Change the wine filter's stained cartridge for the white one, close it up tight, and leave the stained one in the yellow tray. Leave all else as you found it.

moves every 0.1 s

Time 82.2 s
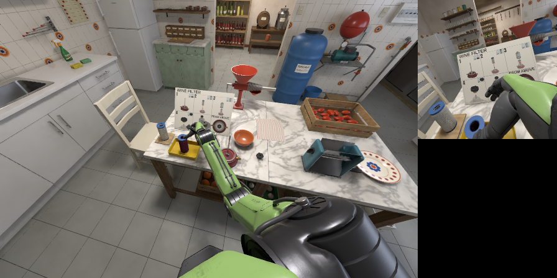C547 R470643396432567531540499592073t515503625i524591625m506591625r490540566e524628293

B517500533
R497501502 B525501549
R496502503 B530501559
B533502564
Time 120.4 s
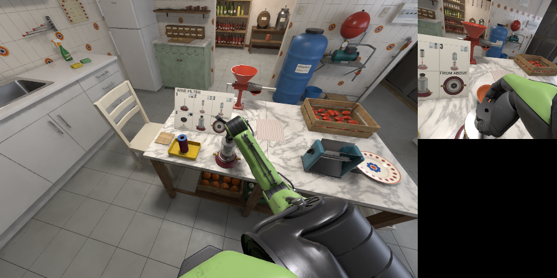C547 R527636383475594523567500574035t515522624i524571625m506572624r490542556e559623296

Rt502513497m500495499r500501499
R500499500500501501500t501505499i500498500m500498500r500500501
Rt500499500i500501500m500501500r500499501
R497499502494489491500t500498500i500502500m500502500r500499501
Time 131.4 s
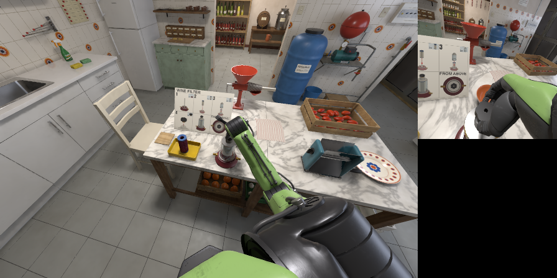C547 R526636383474594524567500574037t515520624i524572625m506572624r490542557e559623296

R495500504485474478500t500497500i500503500m500503500
R494499504484461470500t500497500i500504500m500504500
R494500503487454469500t500497500
R495500500494452469500m500501500r500500503
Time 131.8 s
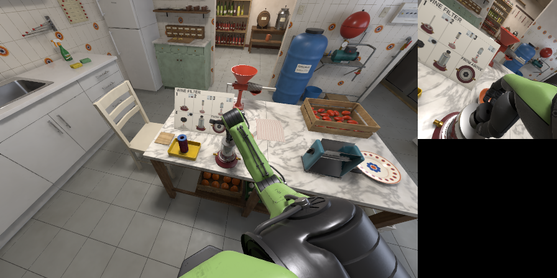C548 R526636383507600500523499597044t515517624i524576625m506576624r490541557e551621302

R495501497499451470500m500501501r500499505
R496502495505451470500r500499506
R496503494511452469500t500504500i500498500m500499501r500499506
R498504493518454470500t500506500i500495500m500495500
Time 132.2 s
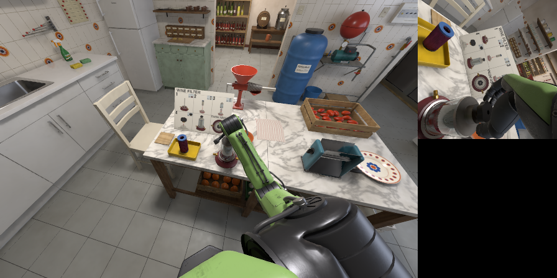C547 R526636383544587525453499588045t515517624i524576625m506577625r490540564e553625296

R499505493523458472500
R499503494517472481500t500501500i500495500m500495500
R499501498506490493500t500503500i499499500m500499500
R499499503493511507500t500509498i499495499m500495498r500501498
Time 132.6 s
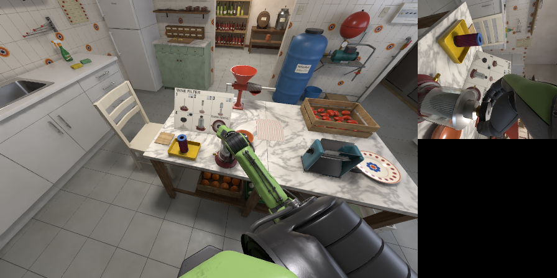C547 R525636383547564561421500562038t515520625i524573626m506573626r490540566e562628284

R499497505483527518500t501516496i499493498m500493497r500500497
R500496507480538526500t502517496i499492498m500492497
R502496507482545530500t502518496i499491498m500492498r500500497
R503496505488548532500i499492499r500500497
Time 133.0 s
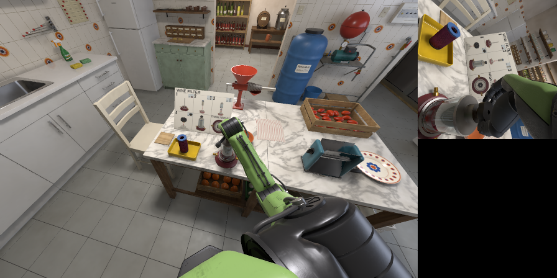C547 R526636383540590519461499592035t514521624i524571625m506571624r490540563e552624297

R504497504494550531500
R505498502500550531500t503518496i499493499r500500497
R506498500505550531500
R505500497512547531500
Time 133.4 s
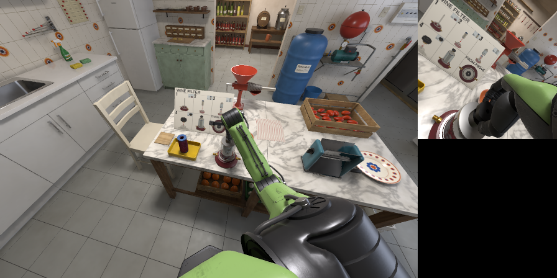C547 R526636383501600501532499595035t513521624i524571625m506571624r490540559e552621302

R505501496517541531500t504516497i499494499m500494499r500501498
R504500496514527522500t502506499i500497499m500497499r500500499
R501500498507511510500t500499500i500501500m500501500r500500501
R497500502495492493500t499498500i500501500m500502500
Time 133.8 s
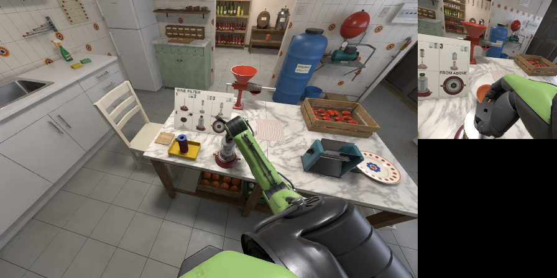C547 R526636383474594523567500574036t514520624i524572625m506571624r490541558e558623296

R495499504485474478500t499497500i500503500m500503500
R494499504484461470500t499496500i500504500m500504500
R494500502488455469500t500497500
R495500499494452470500i500503500r500500502
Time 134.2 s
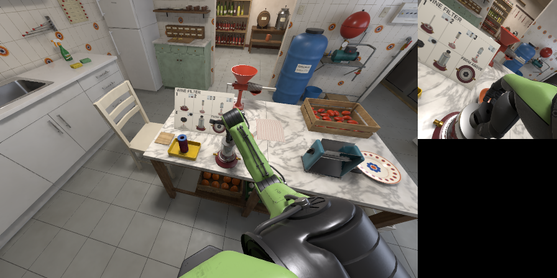C548 R526636383507600500523499597044t513516624i524576626m506576624r490541559e552621302

R495500497499451470500t501500500m500501501r500500504
R496502496505451469500t501500500r500500505
R496503495511452469500t501503500i500497500m500499501r500500505
R497504494518454470500t501505500i500495500m500495500
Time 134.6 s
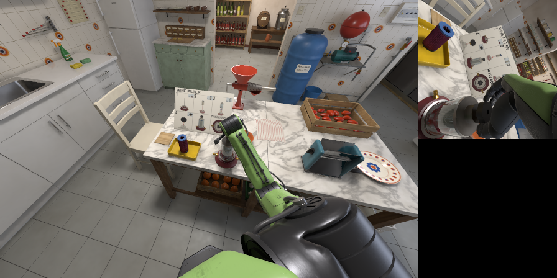C547 R526636383544587525453499588045t514517624i524577626m506577625r490540564e553625296

R499505492523458471500t501505500i500495500
R500503494517472481500t501501500i500495500m500495500
R500501498506491494500t500502500i500498500m500499500
R499499503492511508500t500508499i499495499m500496499r500500498
